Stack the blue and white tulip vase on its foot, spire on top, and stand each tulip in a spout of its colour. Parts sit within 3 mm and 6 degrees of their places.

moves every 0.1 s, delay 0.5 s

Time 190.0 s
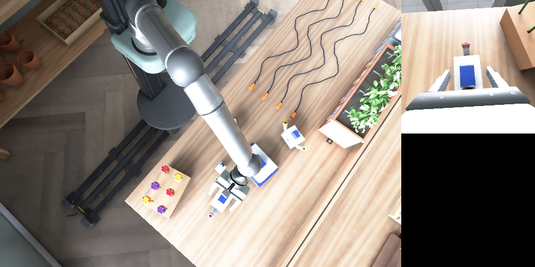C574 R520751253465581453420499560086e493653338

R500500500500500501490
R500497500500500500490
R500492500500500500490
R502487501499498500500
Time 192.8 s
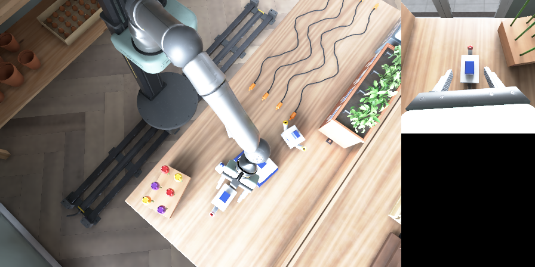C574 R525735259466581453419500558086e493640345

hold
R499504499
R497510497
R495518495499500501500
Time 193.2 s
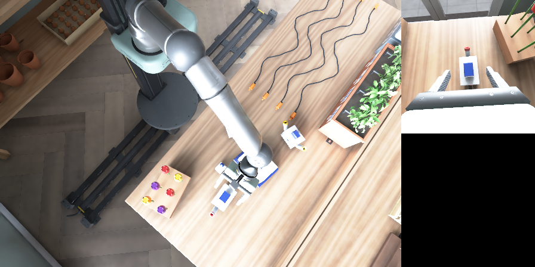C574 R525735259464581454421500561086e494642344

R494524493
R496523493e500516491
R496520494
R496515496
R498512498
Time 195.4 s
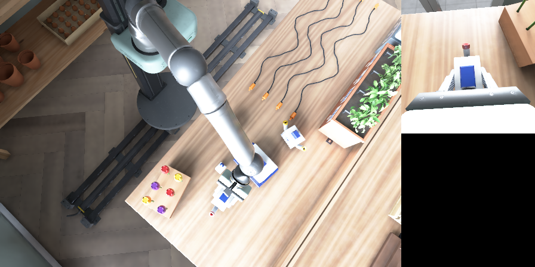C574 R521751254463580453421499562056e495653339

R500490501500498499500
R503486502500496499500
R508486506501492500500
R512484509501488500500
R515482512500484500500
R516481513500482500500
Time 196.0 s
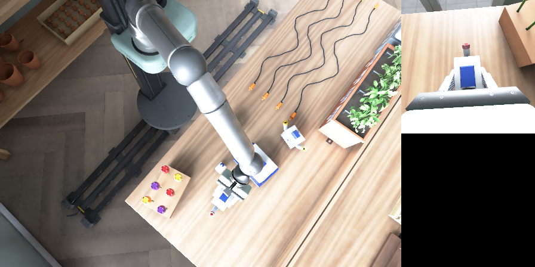C574 R521749254464581453420500561056e494651340

R517481514500482500500
R516481514501482500500e488478509
R517481515501481500500e487480509
R517481516500482500500e489481510
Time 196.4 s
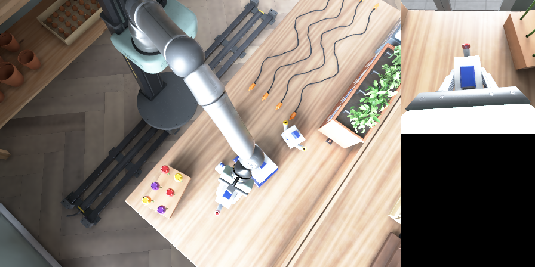C574 R527742259476581447409500542056e493642343

R519482518500482500500
R519484517500482500500
R518486517500481499500
R519488518500481499500
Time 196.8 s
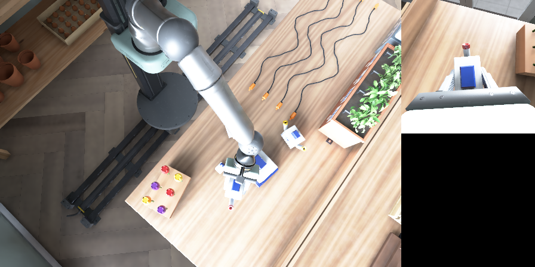C574 R535734265492582443401500514056e488632348

R519490518500482500500
R519494518500482500500
R519497518500481500500
R519499518499481500500
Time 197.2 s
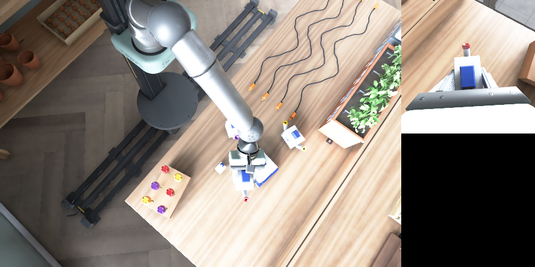C574 R543727273509582443401501485056e484625353

R518502517499482499500
R516504515500484499500
R512505510500487500500
R508504507500491500500
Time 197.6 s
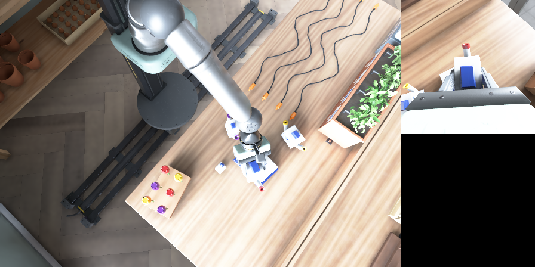C574 R552725281525581448409500458056e481622354

R503502504500494500500
R501501502
hold
hold
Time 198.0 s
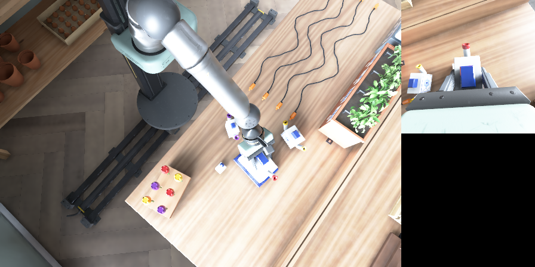C574 R558727286536581454420500440056e479622353

hold
R500503499499500500500e502501499
R500507499
R500509499499499500500
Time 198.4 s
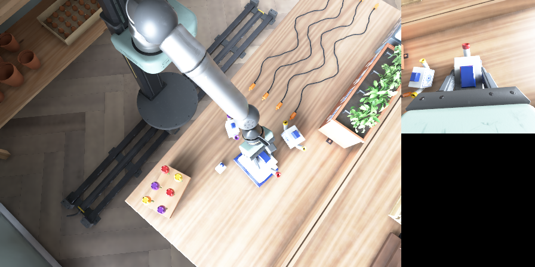C574 R559728287538581456424500435056e478623352

R501508500
R500509500
R500509500
R499508500
R499506500
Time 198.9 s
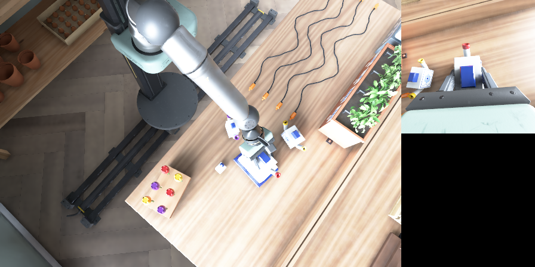C574 R559730286538581455424500435056e480624351

hold
hold
R500500500
hold
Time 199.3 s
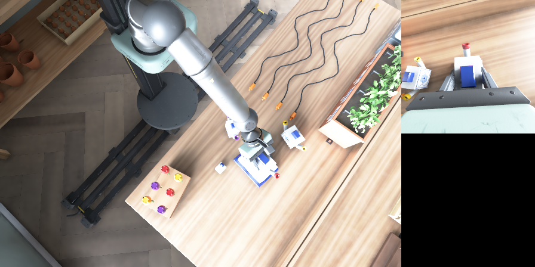C574 R560735286539580455424500435056e483625351

R500501500500500500518
hold
hold
hold
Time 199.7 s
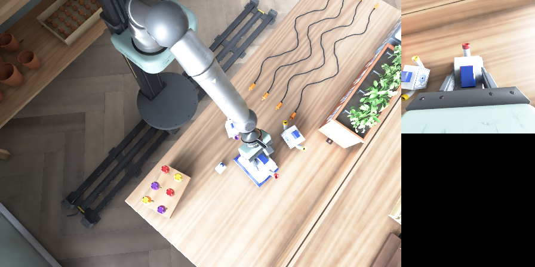C574 R560736286539580455424500435056e484626351

R500499500
R499495501
R498490502
R497483503
R497479505
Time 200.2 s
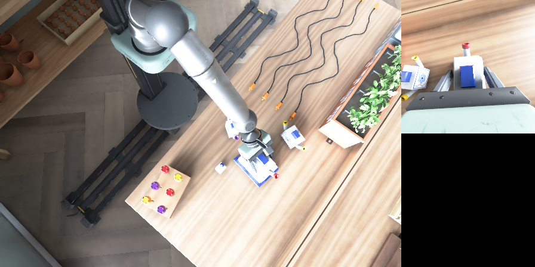C574 R560736286539580455424500435074e484626351

R500477507499501500500
R505479510498502499500
R514479516496503498500e513485524
R521479521494505498504e520486529
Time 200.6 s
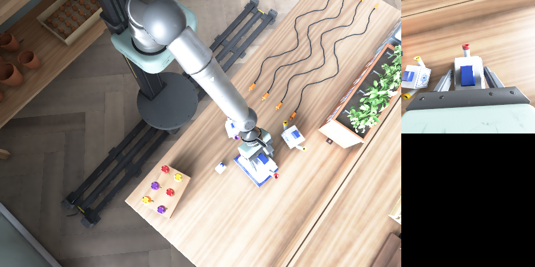C574 R559730287539580455424500435074e481623352

R529488526493506497500e525493525
R534499528493505496500
R536510528493505496500
R535517529494505495500
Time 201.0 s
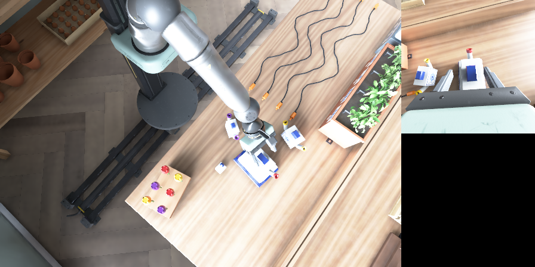C574 R561722292539578451422499437074e482617360

R534522529494504494500
R532523527495503494500
R528522523495503495500
R522519519496503495500
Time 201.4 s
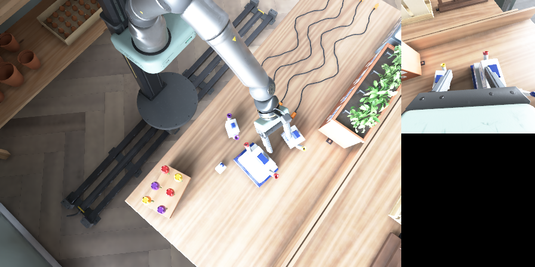C574 R577721305538569438417496445078e493617367

R514514512497502497500
R507508505498501498500
R503504502499501499500
R501501501
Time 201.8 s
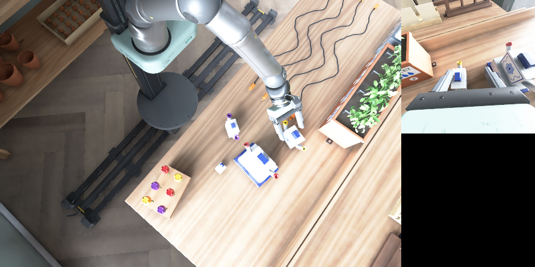C574 R591731317540561431414499449078e506627367

hold
hold
R500505498
R501510495
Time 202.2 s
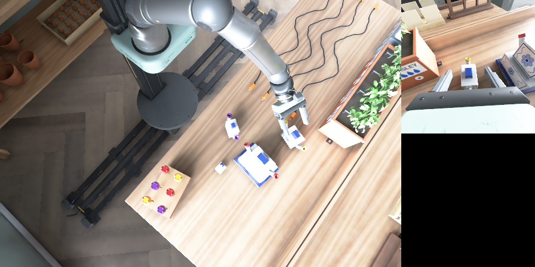C574 R594734319540558429413500451078e511632367

R503517491500499500500
R505522489
R505524490
R505520492
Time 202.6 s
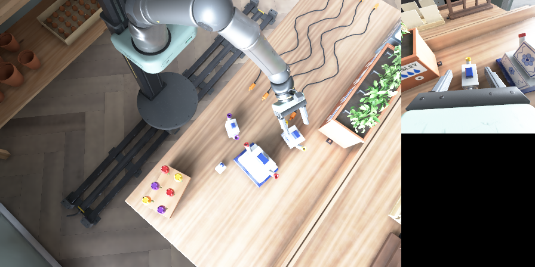C574 R594736319540558429413500451078e512633367

R504515494
R503511496
R502507497
R501504498
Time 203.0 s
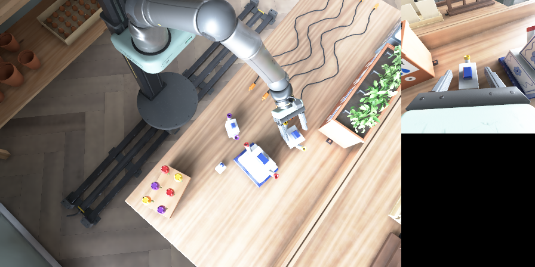C574 R596744314541558429413500450078e515640363

R500503499
hold
hold
R500500500499500500460
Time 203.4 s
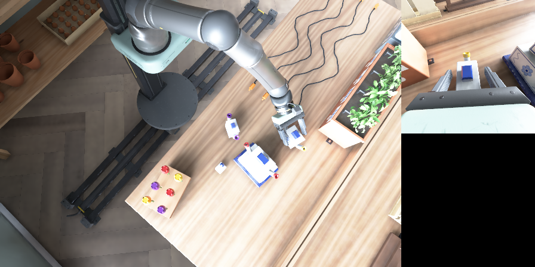C574 R597749312541558429413500450078e517645361

R500500500499500500460
R500500500500500500460
R500499500500500500460
R500499500500500500490
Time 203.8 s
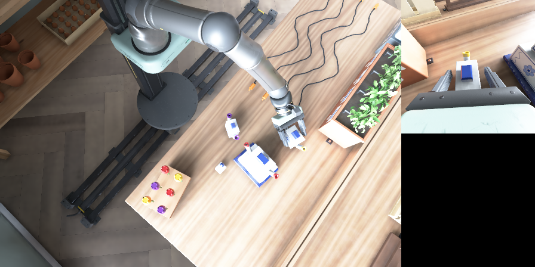C574 R597750312541558429413500450078e517646361

R500494500500500500490
R500486500500500500490
R499474503500499500500
R497464507500498500500
R495454510500497500500
